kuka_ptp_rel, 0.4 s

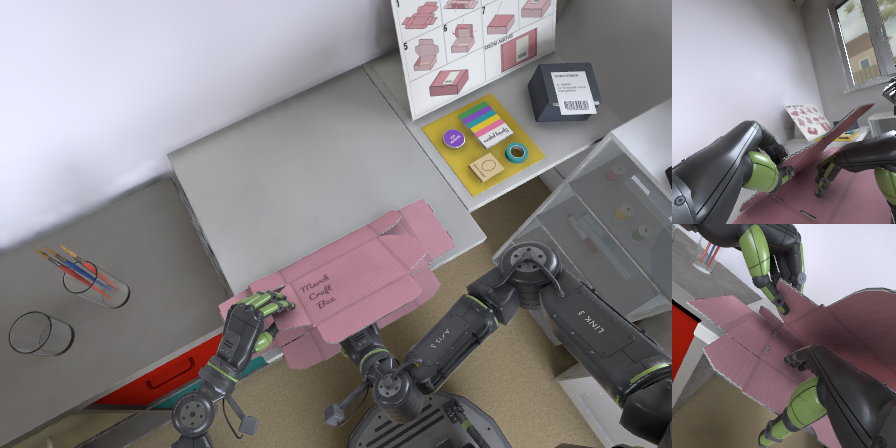R joints 61 10 -98 110 5 -99 99, 426 52 -3, 31 0 -95, 95 1 31, 96, tips 15 -12 123, 21 106 124, 4 107 125, -13 107 122, -28 104 102. L joints 18 44 -26 98 127 -37 -54, 487 124 90, 16 -81 -57, -60 38 -71, 0, tips 15 -39 124, 21 -52 124, 5 -52 123, -12 -51 121, -28 -53 109. Torso joints 386. Base. Camera 286 116 903, 34 -17 -92, -49 -87 -2

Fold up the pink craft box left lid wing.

R: PTP_REL {A1 0.05, A2 0.04, A3 0.06, A4 0.10, A5 0.06, A6 -0.05, A7 -0.03}
R: GRIP(88.6)
L: PTP_REL {A1 20.41, A2 3.86, A3 -16.14, A4 -6.61, A5 -5.02, A6 -1.89, A7 30.87}
